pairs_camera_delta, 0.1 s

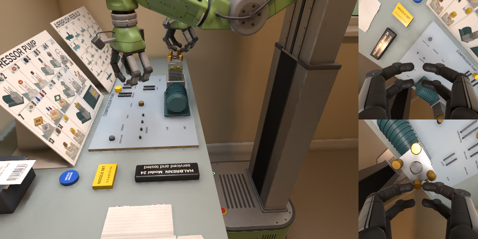R 7 -270 922, 7 77 63, -85 -28 43, 15, tips 18 -15 130, 18 15 130, -18 15 130, -18 -14 130. L -130 -103 652, 0 84 55, -69 -40 61, 15, tips 19 15 131, 18 -16 131, -18 -15 130, -18 15 130. Base. Camera 1278, 0 -84 -55

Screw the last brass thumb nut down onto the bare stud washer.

R: position x=+0 y=+0 z=+0 rotation rx=+0.0 ry=+0.4 rz=+0.2 grip=-8 thumb thumb_x=+0 thumb_y=+5 thumb_z=+0 index index_x=+0 index_y=-5 index_z=+0 middle middle_x=+0 middle_y=-5 middle_z=+0 ring ring_x=+0 ring_y=+4 ring_z=+0 | L: position x=+0 y=+0 z=+0 thumb thumb_x=+0 thumb_y=+0 thumb_z=+0 index index_x=+0 index_y=+0 index_z=+0 middle middle_x=+0 middle_y=+1 middle_z=+0 ring ring_x=+0 ring_y=+0 ring_z=+0
